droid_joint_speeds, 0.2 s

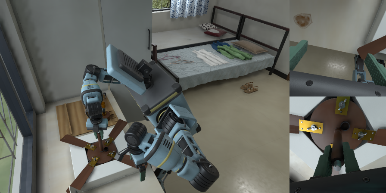R joints 140 5 -101 93 111 -81 19, 433 50 205, 0 -1 -100, -92 40 0, 21. L joints 148 83 -86 124 -66 115 -134, 334 400 306, 0 0 -100, 0 -100 0, 110. Torso joints 394. Base. Camera 530 932 1089, -33 -75 -58, -92 40 0

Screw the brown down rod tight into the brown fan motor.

[0.17, -0.04, -0.18, 0.00, 0.17, 0.16, 2.18, 0.92, 0.01, 0.00, 0.00, 0.00, 0.01, 0.01, 0.00, 0.00, -0.002, 0.000, 0.000, 0.00]
